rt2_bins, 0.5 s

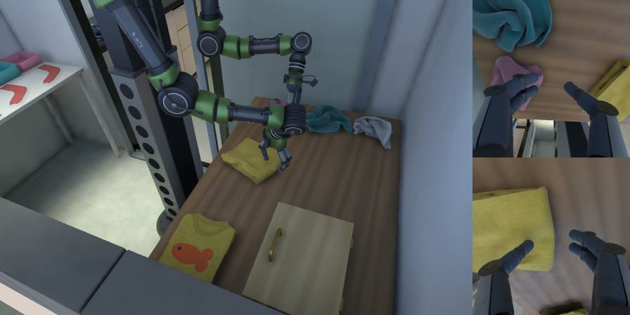R 414 -21 60, -1 0 -100, 96 -27 -1, 55, tips 0 -37 145, 12 36 147, -12 35 146. L 380 244 127, 0 0 -100, 9 -100 0, 40, tips 0 29 146, 12 -28 147, -12 -28 147. Base. Camera 704 -719 813, -39 61 -69, 87 48 -7

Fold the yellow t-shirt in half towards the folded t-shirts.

0 126 129 114 133 147 128 143 128 128 128 128 128 128 128 128 128 128 128 128 128 128 128 175 128 128 128 128 128 128 128 128 128 128 128 128
